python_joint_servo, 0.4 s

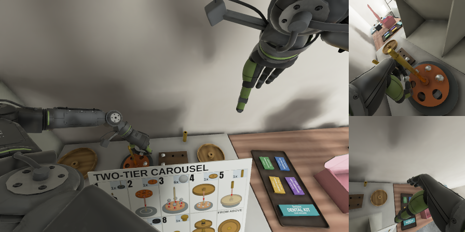R joints 115 14 -76 102 -99 103 -95, 426 23 443, 0 0 -100, 100 0 0, 96, tips 15 -12 123, 21 106 124, 4 106 125, -13 107 122, -28 104 102. L joints 52 86 -85 107 120 -44 -72, 314 336 55, -8 -3 -100, -33 94 0, 8, tips 18 -31 106, 18 -62 108, 6 -45 62, -10 -42 56, -22 -41 51. Torso joints 466. Base. Camera 94 42 642, 63 34 -70, 48 -88 0
right.servo_j([2.008, 0.250, -1.334, 1.777, -1.734, 1.789, -1.656])
right.gripper.move(0.096)
right.move_thumb(0.015, -0.012, 0.123)
right.move_index(0.021, 0.106, 0.124)
right.move_middle(0.004, 0.106, 0.125)
right.move_ring(-0.013, 0.107, 0.122)
right.move_little(-0.028, 0.104, 0.102)
left.servo_j([0.903, 1.495, -1.484, 1.875, 2.098, -0.760, -1.262])
left.gripper.move(0.008)
left.move_thumb(0.018, -0.031, 0.106)
left.move_index(0.018, -0.062, 0.108)
left.move_middle(0.006, -0.045, 0.062)
left.move_ring(-0.010, -0.042, 0.056)
left.move_little(-0.022, -0.041, 0.051)
torso.move(0.466)
base.move(0.000, 0.000, 0.000)

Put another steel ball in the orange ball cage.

left.servo_j([0.880, 1.488, -1.495, 1.847, 2.121, -0.754, -1.325])
left.gripper.move(0.000)
left.move_thumb(0.018, -0.036, 0.104)
left.move_index(0.019, -0.054, 0.104)
left.move_ring(-0.011, -0.043, 0.056)
left.move_little(-0.021, -0.041, 0.052)
